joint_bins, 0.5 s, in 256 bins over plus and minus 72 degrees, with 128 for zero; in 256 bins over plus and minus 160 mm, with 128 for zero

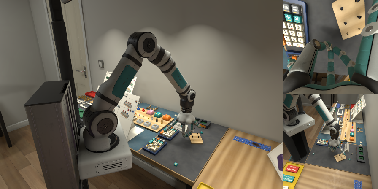R joints -16 30 109 0 40 114, 548 142 63, 1 0 -100, -14 -99 0, 12, tips 0 -14 147, 111 -36 131, 8 11 146, -8 12 147, -111 -36 131. Torso joints 667. Base. Camera 55 -645 644, 26 90 -34, 96 -28 -2

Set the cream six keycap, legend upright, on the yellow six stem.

122 103 170 128 111 171 17 128 128 128 128 128 128 128 128 128 128 128 128 128 128 128 128 128 128 128
